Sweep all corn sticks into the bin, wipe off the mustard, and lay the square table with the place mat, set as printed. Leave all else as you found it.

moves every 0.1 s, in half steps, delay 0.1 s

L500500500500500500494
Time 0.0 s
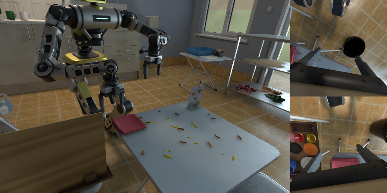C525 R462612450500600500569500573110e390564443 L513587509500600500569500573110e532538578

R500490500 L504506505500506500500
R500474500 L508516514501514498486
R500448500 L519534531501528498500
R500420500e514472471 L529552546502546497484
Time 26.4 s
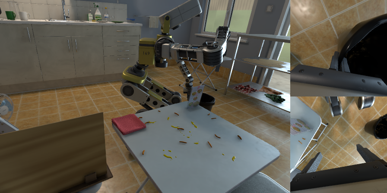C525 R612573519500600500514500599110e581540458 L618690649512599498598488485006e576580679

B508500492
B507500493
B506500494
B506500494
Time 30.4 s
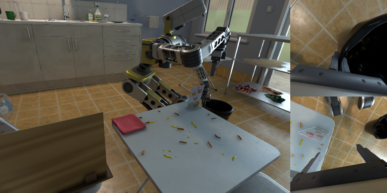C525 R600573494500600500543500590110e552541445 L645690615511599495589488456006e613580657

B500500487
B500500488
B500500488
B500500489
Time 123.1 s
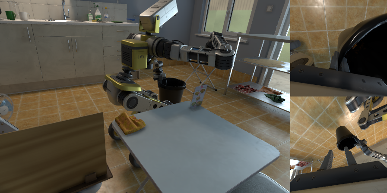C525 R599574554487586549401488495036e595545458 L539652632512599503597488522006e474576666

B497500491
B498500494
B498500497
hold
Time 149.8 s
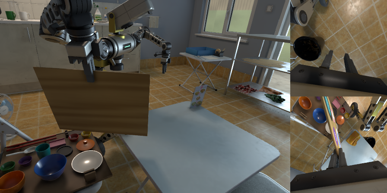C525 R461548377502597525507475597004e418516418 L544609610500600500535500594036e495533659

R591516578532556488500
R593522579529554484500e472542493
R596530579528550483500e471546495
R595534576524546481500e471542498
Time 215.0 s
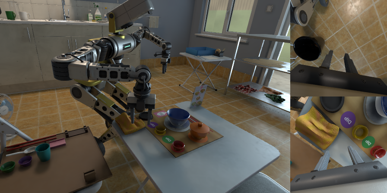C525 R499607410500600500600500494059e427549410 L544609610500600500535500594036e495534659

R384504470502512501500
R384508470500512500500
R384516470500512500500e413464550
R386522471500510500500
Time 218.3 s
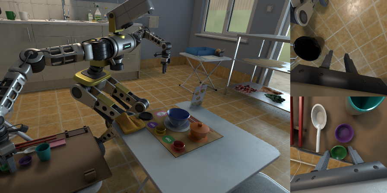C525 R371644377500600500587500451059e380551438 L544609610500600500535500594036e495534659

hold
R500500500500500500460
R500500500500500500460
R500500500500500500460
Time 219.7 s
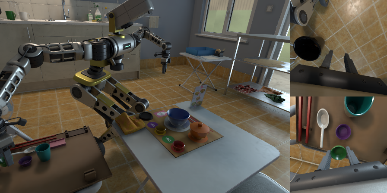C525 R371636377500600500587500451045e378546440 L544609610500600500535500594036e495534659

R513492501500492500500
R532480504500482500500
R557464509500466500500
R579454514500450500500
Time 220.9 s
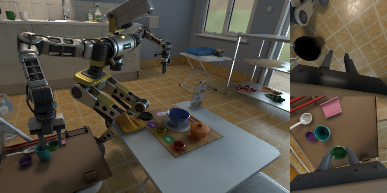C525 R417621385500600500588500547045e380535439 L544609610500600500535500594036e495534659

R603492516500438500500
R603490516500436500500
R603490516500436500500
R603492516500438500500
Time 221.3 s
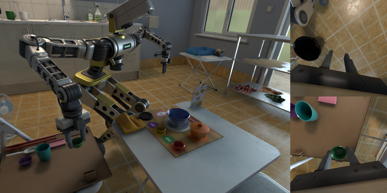C525 R440619388500600500556500583045e387536431 L544609610500600500535500594036e495534659

R601492515500438500500
R601490515501436498500
R603490516501436498500
R604492514500438500500
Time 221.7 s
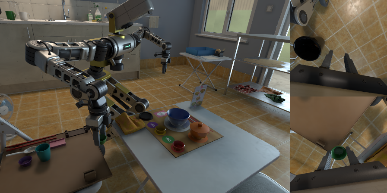C525 R462617392500600500512500599045e398539421 L544609610500600500535500594036e495534659

R604492514500438500500
R601492515498438499500
R601494515498438499500
R603494516500436500500
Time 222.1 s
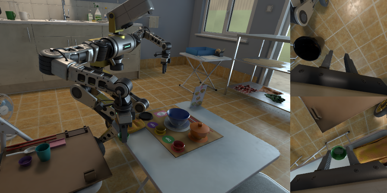C525 R482616395500600500471500596045e414545413 L544609610500600500535500594036e495534659

R603494516500436500500e591518480
R603494516500438500500e594512488
R602494514499438497500
R601496515501436498500
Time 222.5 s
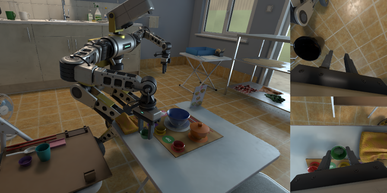C525 R504615399500600500430500571045e434550409 L544609610500600500535500594036e495533659

R597498515500440500500
R588502515498446499500
R561512509498462499500
R534522505498478499500
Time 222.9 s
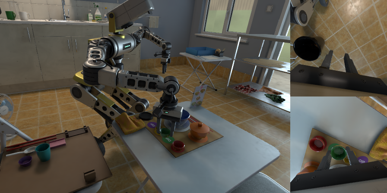C525 R525614402500600500406500534045e454553411 L544609610500600500535500594036e495533659

R512528502
R503524499500498500513
R500514500
hold
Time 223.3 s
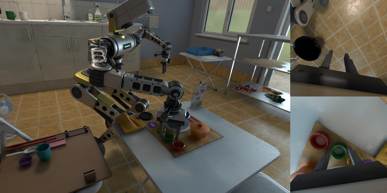C525 R529620403500600500403500524058e459555412 L544609610500600500535500594036e495533659

hold
hold
hold
R500484500
R497470498
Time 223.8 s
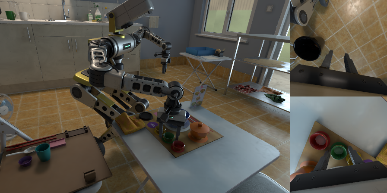C525 R529620403500600500403500525058e459555412 L544609610500600500535500594036e495533659

R482468495501502498500
R463476488503506499500
R432480483504512500500e430480486
R405484477505516498497
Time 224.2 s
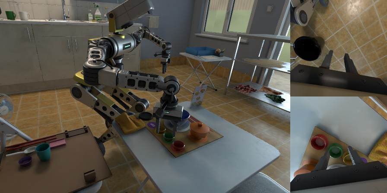C525 R526614402500600501404500527058e454553411 L544609610500600500535500594036e495533659

R388498479505520498500
R380512486507522499500
R378518494508522498500
R378518501506522497497
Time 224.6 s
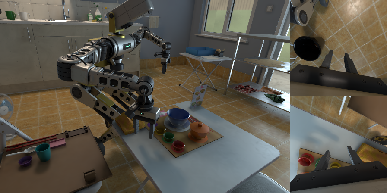C525 R499614397502600505409500542055e431549409 L544609610500600500535500594036e495534659

R379518512506522497500
R382520523506524497500
R385524534506526497500e398468551
R389526543506524497500
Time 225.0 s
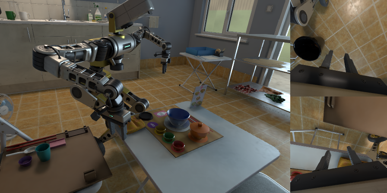C525 R473618400507599509418501557052e407543416 L544609610500600500535500594036e495534659

R395530553507524495500
R399532563506524497500
R405530573506522497500e433468570
R410530580505522496500e437472577
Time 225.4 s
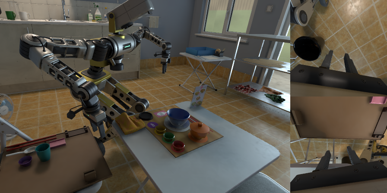C525 R453624411511599511428500570052e389535429 L544609610500600500535500594036e495534659

R417530587506522494500e446470577
R424528591505520496500
R432526593505520496500e483452550
R441524589505518496500e505442524
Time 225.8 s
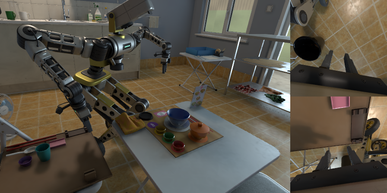C525 R433631432518598512442501582052e377528446 L544609610500600500535500594036e495534659

R458516568504512497500e516452504
R476510544501508498500e515472494
R489504519e510486494
R496502507
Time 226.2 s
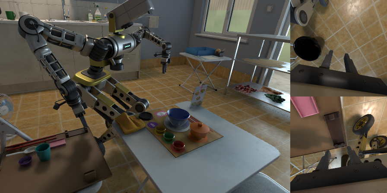C525 R425634445521597512450500587052e378519449 L544609610500600500535500594036e495534659

hold
hold
R501500498
hold
hold
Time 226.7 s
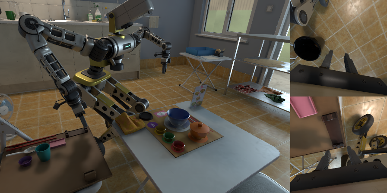C525 R425634445521597512450500586052e379518448 L544609610500600500535500594036e495534659

hold
R500508500
R498520499e508512477
R498532499e512522466
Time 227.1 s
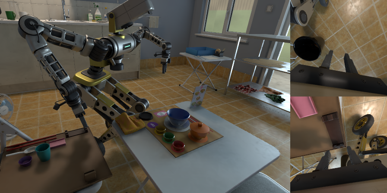C525 R425635445521597512449500586052e379519448 L544609610500600500535500594036e495534659

R498538499e507534472
R500534500e497534485
R500524500e498526492
R500512500e497512498
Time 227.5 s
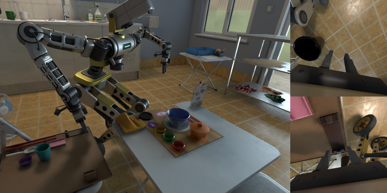C525 R425643445521597512450500586052e380525442 L544609610500600500535500594036e495533659

Re497502501
hold
R500500500500498500460
R500500500500498500460
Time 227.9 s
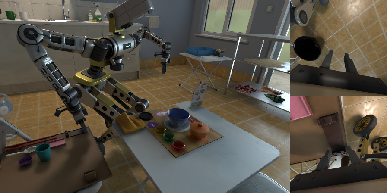C525 R425644445521597512450500586052e380526442 L544609610500600500535500594036e495534659

R500500500500500500460
hold
R500498500
R500484500
R500470500e507468508
R500464500e509460509
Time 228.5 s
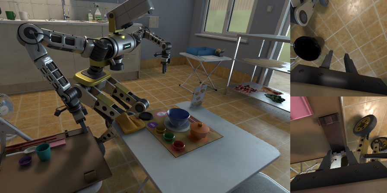C525 R425642445521597512449500586041e380525442 L544609610500600500535500594036e495534659

R500466500e517458503
R500478500
hold
hold
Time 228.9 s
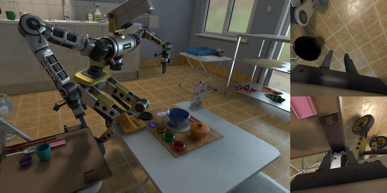C525 R424636445521597512449500586041e383517443 L544609610500600500535500594036e495534659

hold
R512492491500504500500
R525482480500508500500
R546464466500514500500
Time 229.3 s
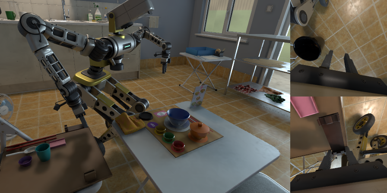C525 R426634443521597512451500587041e383516443 L544609610500600500535500594036e495534659

R566450455500520500500e500492504
R579442448500524500500e499500502
R586438445500528500500e502506492
R590434449500528500500e507510483
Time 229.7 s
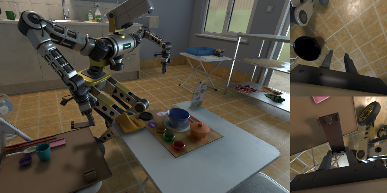C525 R441623433522597508465500594041e384515443 L544609610500600500535500594036e495533659

R591434452501528498500
R591436457499528497500
R591440459498526499500
R592456462500528500500
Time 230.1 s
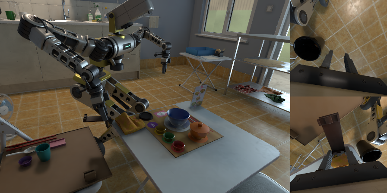C525 R460609424524597504486500599041e387518438 L544609610500600500535500594036e495534659

R597476465500530500500
R605486467498532499500
R613490469498534499500
R618492477498536499500
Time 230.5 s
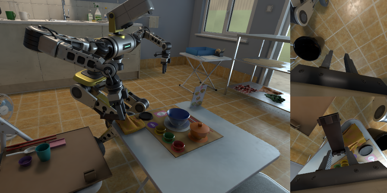C525 R482604416524597498508500600041e399526423 L544609610500600500535500594036e495534659

R620492482499538497500
R620490489501538498500
R619490495500536500500e629596474
R620490503498536499500e638576490
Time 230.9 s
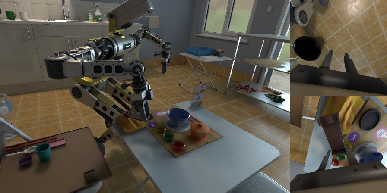C525 R508602413523597493535499594041e421549411 L544609610500600500535500594036e495534659

R620488510498534499500
R618492518500534500500
R618494522498534499500
R617494528498534499500
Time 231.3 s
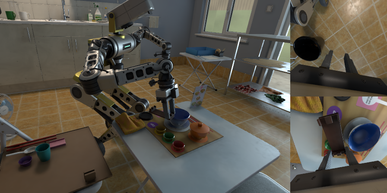C525 R534600415519597487559500581041e450562412 L544609610500600500535500594036e495534659

R615496532498532499500
R614496538498532499500
R610498541498532499500
R597506540499526497500
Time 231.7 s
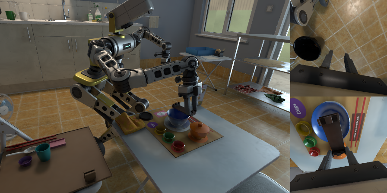C525 R559599423515597482577500564041e478564423 L544609610500600500535500594036e495534659

R579522535499520497500
R554546523499514497500
R531566515500508500500
R513578505500504500500
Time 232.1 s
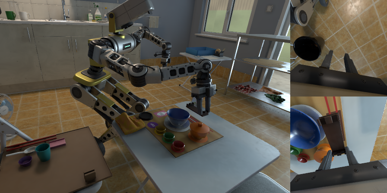C525 R573603429512597479585500552041e495562437 L544609610500600500535500594036e495534659

R504574500e498524508
R500556500
R500534500501498498511
R500516500
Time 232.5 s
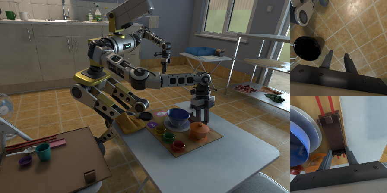C525 R574619430512597479586500551041e496567440 L544609610500600500535500594036e495534659

R499504497500500500500
hold
hold
hold
R502484501
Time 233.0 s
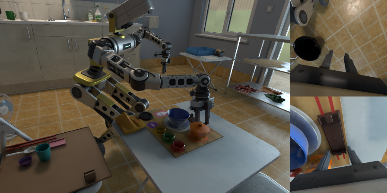C525 R574620430512597479586500551052e495568440 L544609610500600500535500594036e495534659

R497466501
R485442498500498500500
R469430494502496501503
R451432489502494501500
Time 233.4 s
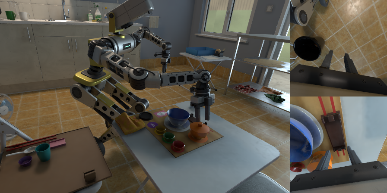C525 R573613430512597479586500552052e494566438 L544609610500600500535500594036e495534659

R437446486502492501500
R418470482503490502500
R402490479504488505503e415508439
R389502477504486505500e401506440
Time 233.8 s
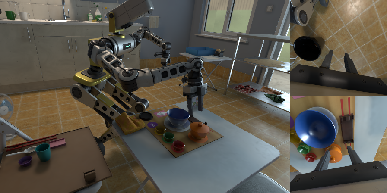C525 R560601427514597481582499557055e483565427 L544609610500600500535500594036e495534659

R384504479504484505503
R382504478504484505500
R380504477504486505500
R381506475504486505500
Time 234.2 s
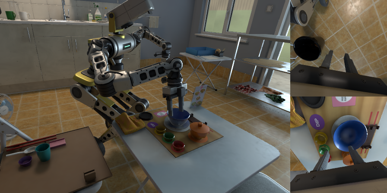C525 R535601422513598485576500565061e460566415 L544609610500600500535500594036e495533659

R381510475504484505504
R380512477506484506500
R380514477504486505503
R383514476504486505500
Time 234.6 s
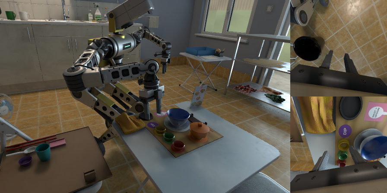C525 R510603417512599489568500574065e433558410 L544609610500600500535500594036e495533659

R383514476504484505500
R383512476504484505500e402392544
R381512475503486504500e414404555
R383514476503486504500
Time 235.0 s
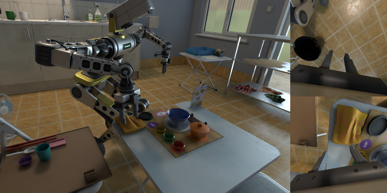C525 R484606412510599493559500581068e408535416 L544609610500600500535500594036e495534659

R384516474502486505500
R384522474503486506500
R383526476503484504500
R385528477503484504500
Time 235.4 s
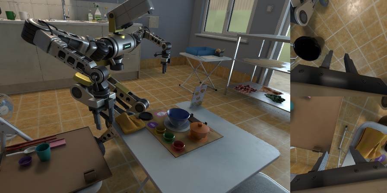C525 R459610406507600496550500587068e395520429 L544609610500600500535500594036e495534659

R386526475502486505500
R386526475502486505500
R383528476502484505500e471504532
R385528477502484505500e471512527
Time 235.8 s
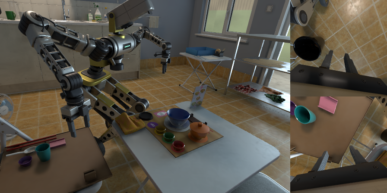C525 R434615401505600498540500592068e388515438 L544609610500600500535500594036e495534659

R387526476502484505500
R392526476502484505500
R400524479502486505500
R425518486501490503500
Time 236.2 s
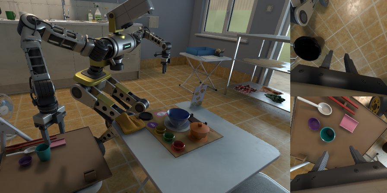C525 R409621396502600500529500596068e382518443 L544609610500600500535500594036e495534659

R453510490499494502500
R478504495
hold
hold
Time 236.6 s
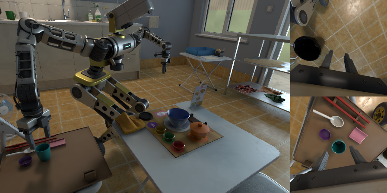C525 R398624393501600500525500597068e380521444 L544609610500600500535500594036e495534659

R500500500
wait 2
R502514501
R502532501
R503552499
